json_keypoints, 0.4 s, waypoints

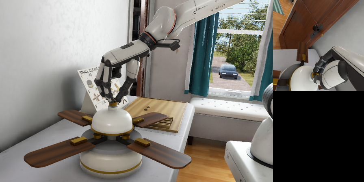R 576 -23 234, 16 -7 -98, 90 42 12, 8, tips 20 51 177, 33 78 178, 9 82 178, -14 61 80, -31 60 73. Base. Camera 436 722 432, 9 -97 -23, -99 -10 5
{"arm": {"points": [556.4, -14.0, 351.9, 563.8, -28.8, 232.3, 588.6, -17.1, 235.6], "thumb": [19.9, 51.2, 176.5], "index": [33.5, 78.1, 177.6], "middle": [8.7, 82.3, 177.7], "ring": [-14.1, 61.0, 79.8], "little": [-30.9, 59.6, 72.5]}, "base": [0.0, 0.0, 0.000]}

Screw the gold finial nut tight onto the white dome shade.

{"arm": {"points": [562.4, -19.0, 351.3, 558.6, -36.6, 230.1, 598.5, -7.6, 234.8], "thumb": [21.0, 40.8, 176.5], "index": [33.5, 90.9, 177.5], "middle": [8.7, 92.2, 177.7], "ring": [-14.0, 60.0, 85.9], "little": [-30.0, 56.6, 79.6]}, "base": [0.0, -0.2, 0.000]}
